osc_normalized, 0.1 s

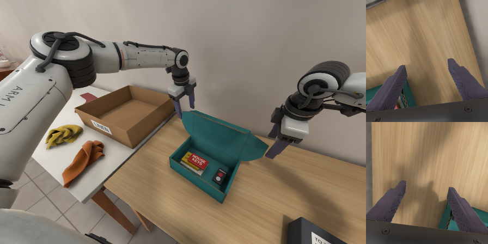R 547 -165 172, 23 -6 -97, -96 14 -24, 80. L 650 202 172, 22 -6 -97, 90 -38 23, 80. Base. Camera 150 31 510, 74 28 -61, 36 -93 0

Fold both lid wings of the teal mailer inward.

[-0.013, 0.015, 0.001, 0.000, 0.000, 0.000, -0.25, -0.020, -0.005, 0.001, 0.000, 0.000, 0.000, -0.25, 0.000, 0.000, 0.000]
